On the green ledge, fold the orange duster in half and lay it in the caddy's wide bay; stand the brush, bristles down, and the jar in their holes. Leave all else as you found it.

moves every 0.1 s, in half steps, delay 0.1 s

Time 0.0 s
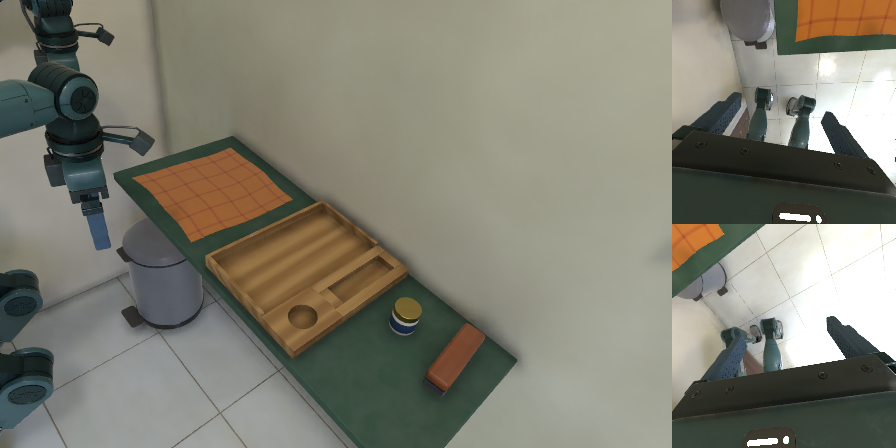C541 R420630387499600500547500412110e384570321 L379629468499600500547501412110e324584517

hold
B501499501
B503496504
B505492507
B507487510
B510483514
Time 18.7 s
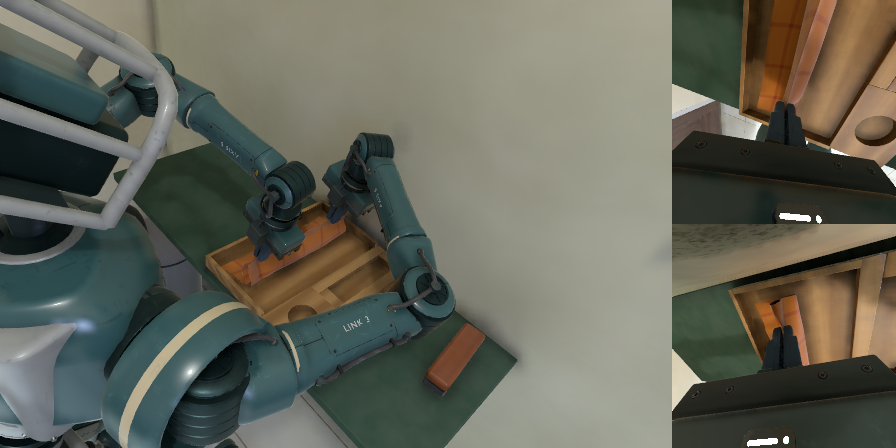C541 R518659437478595522567531432002e544623353 L484659405478595522567531432002e433592432

R529530473511500511500 L528530472511500511500
R527528474511500511500 L528528472509500510500
R524524475509500510500 L524526475508500507500
R523520479506500507500 L519520477508500507500
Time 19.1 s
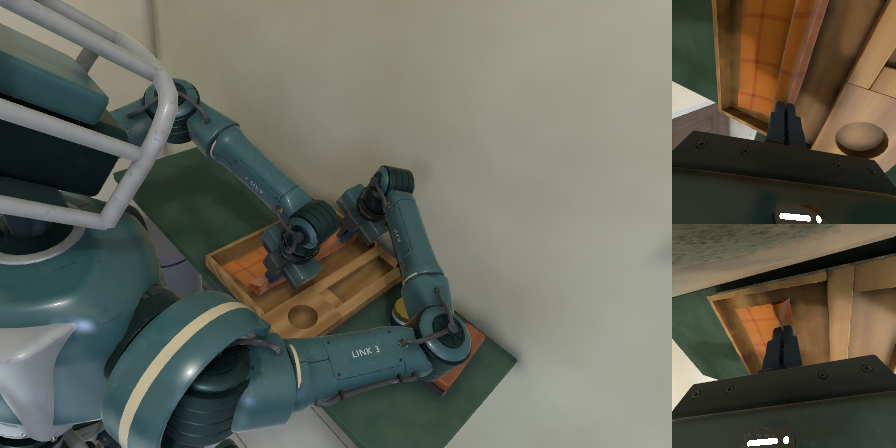C541 R524666431471591530564542435002e549629341 L490666399470591530564542435002e445597421

R512512490503500503500 L511510487
R503504497
hold
hold
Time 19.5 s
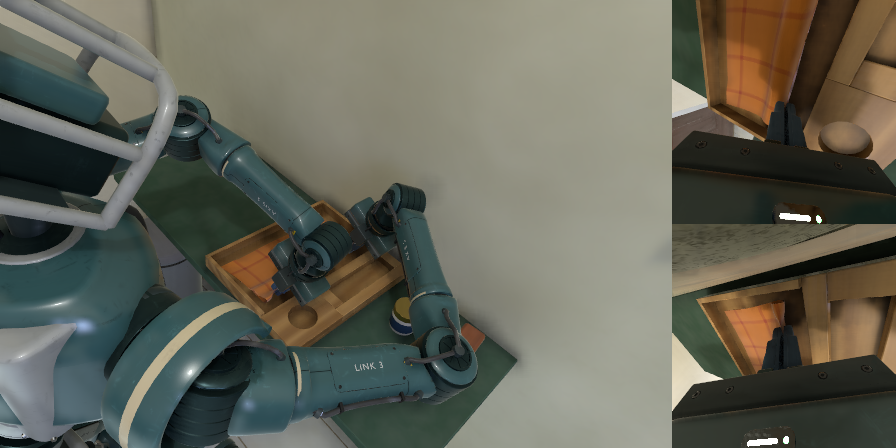C541 R527669428468589533562546437002e551631336 L493669396468589533562546437002e449599416

R502500501500500500522 L500500500500500500522
hold
hold
hold
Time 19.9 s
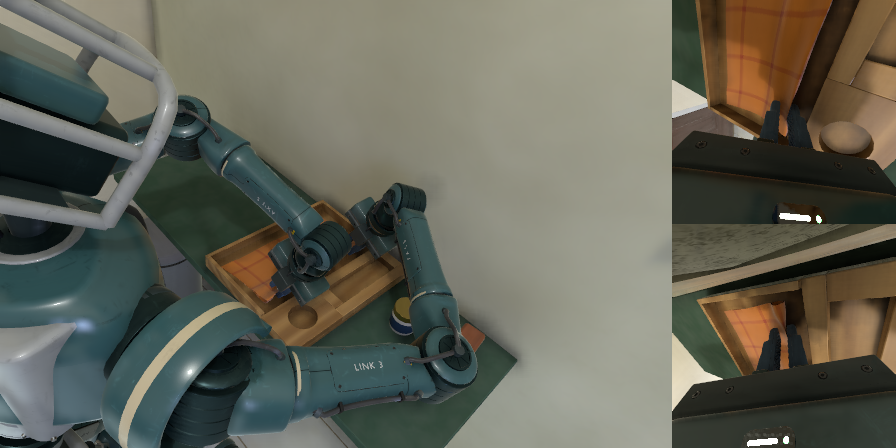C541 R527669428468589533562546437015e551631336 L492669396468589533562546437017e449599416

hold
hold
hold
R501482498495500496540 L501482498494500493540
R504464495489500489540 L501460496489500489540
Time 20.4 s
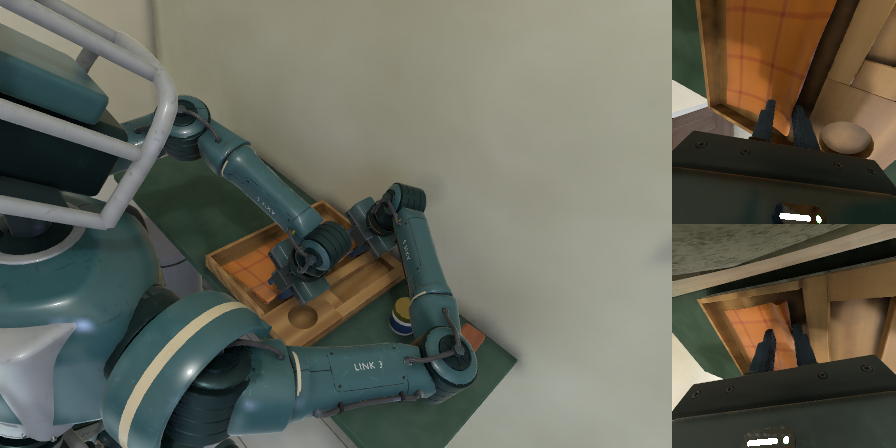C541 R527669428468589532562545436024e551631336 L493669396468589533563546437026e449599416

R507454492487500484540 L489446502485498484540e462460539
R513454483483500483538 L473444509484496481533
R525464467480500480500 L445450522485494484500
R540476449477500476500 L422460531486492486500
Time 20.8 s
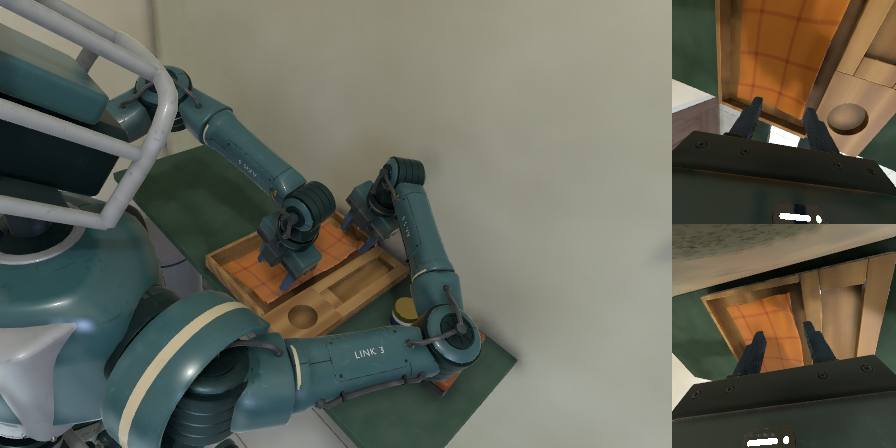C541 R529659425479595522567530432056e550624340 L488658397479595521569530434062e441592424

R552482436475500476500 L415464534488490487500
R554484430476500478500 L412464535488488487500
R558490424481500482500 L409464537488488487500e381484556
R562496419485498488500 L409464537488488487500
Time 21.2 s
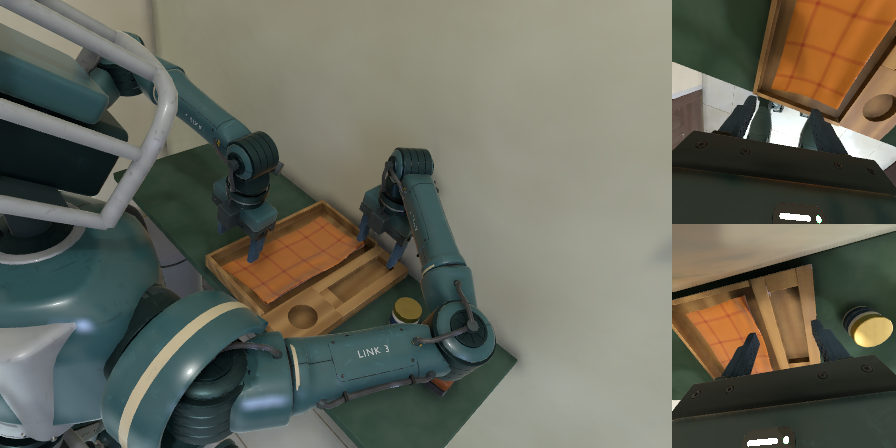C541 R540655411496600505570506429072e552618337 L470650405489599511576515437072e419587441

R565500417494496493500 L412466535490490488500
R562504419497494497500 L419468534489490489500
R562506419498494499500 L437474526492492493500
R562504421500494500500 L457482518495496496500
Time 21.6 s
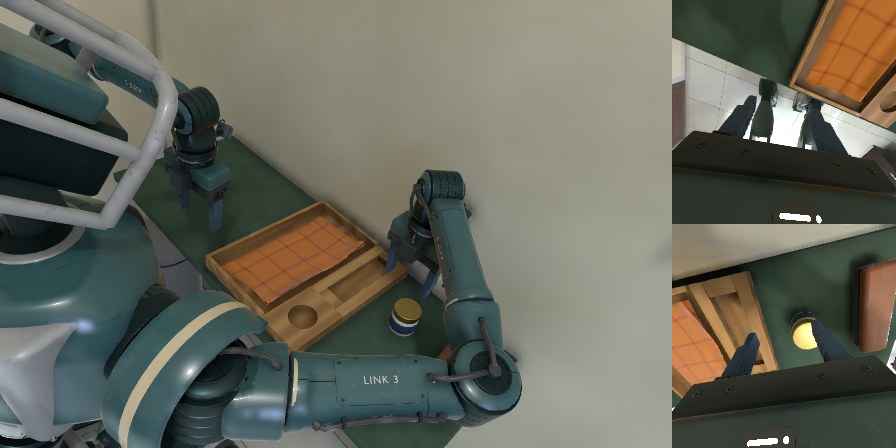C541 R554655393500600500572500431072e555617322 L452642412499600502582502442072e391587450

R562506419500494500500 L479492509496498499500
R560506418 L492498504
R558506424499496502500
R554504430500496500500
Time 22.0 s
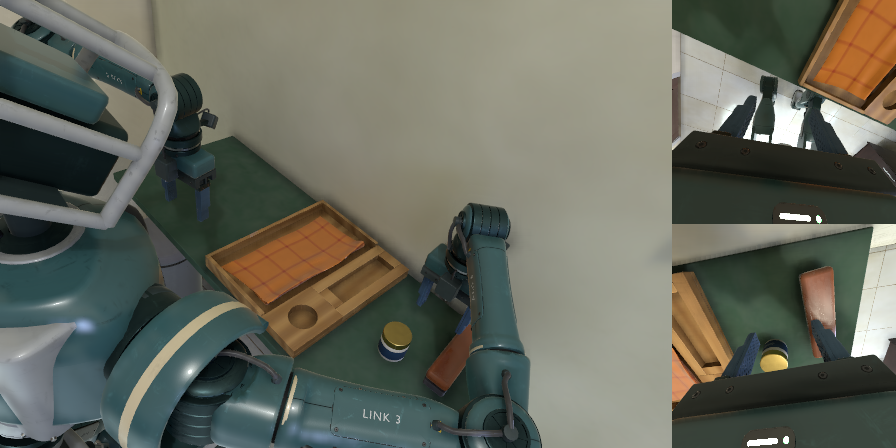C541 R567657375500600500575500434072e555617304 L447640414500600500582500443072e382588451

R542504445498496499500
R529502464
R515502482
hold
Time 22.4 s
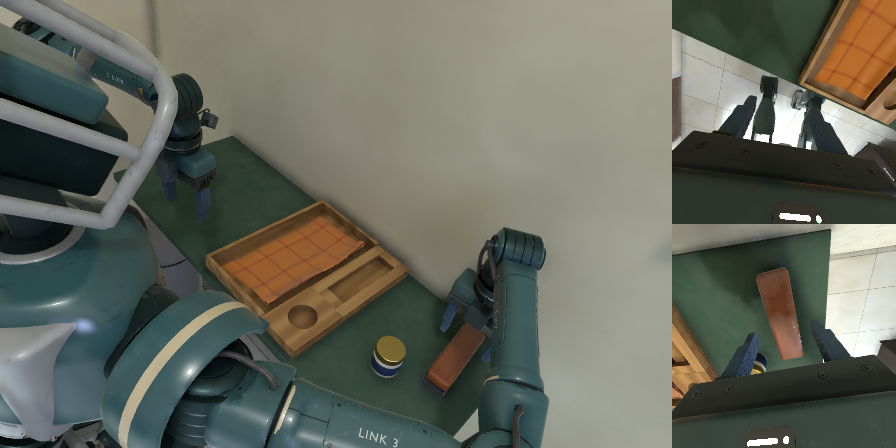C541 R575657365500600500577500436072e553617295 L447640414500600500583500443072e382588450

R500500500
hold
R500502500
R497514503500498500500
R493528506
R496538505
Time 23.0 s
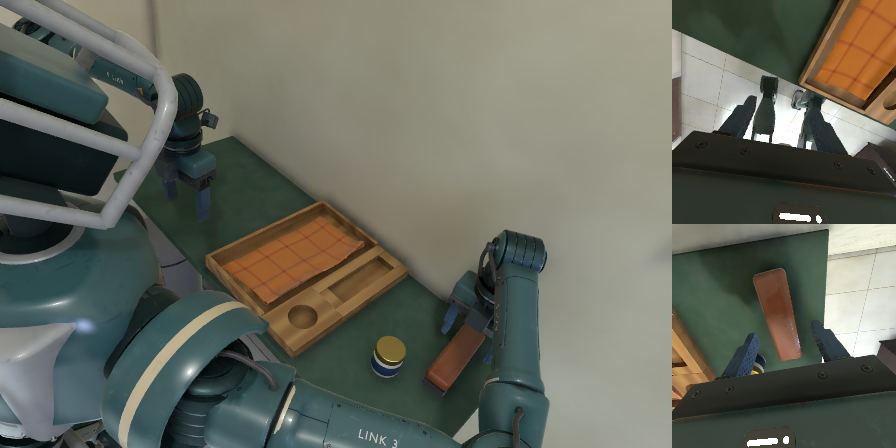C541 R575659365500600500577500436072e553617294 L448640414500600500583500444072e382588450

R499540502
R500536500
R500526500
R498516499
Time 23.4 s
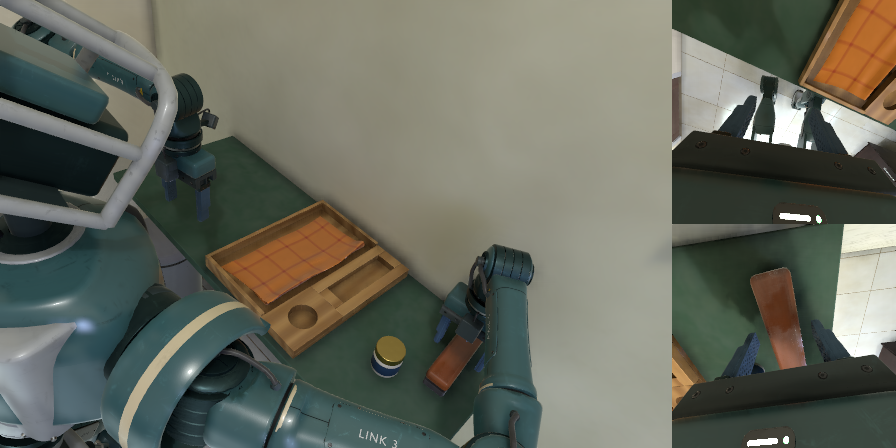C541 R575667365500600500577500436072e553619294 L448640414500600500582500443072e382588450

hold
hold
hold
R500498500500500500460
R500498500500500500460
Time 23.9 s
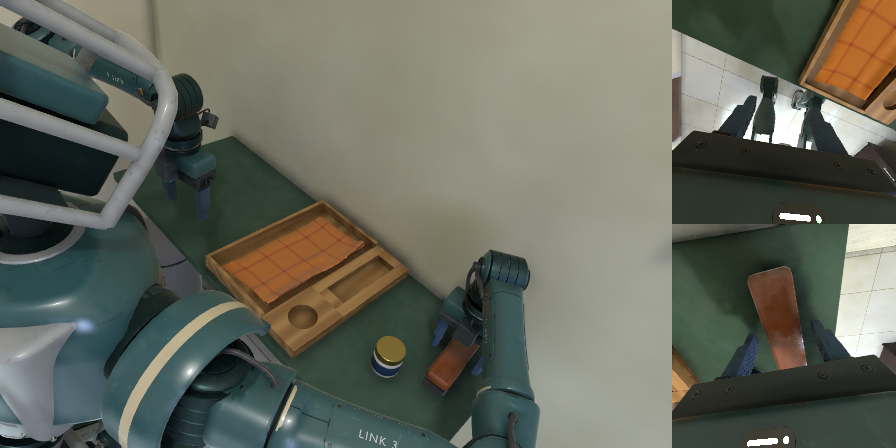C541 R575669365500600500577500436072e553619294 L448640414500600500583500443072e382588450

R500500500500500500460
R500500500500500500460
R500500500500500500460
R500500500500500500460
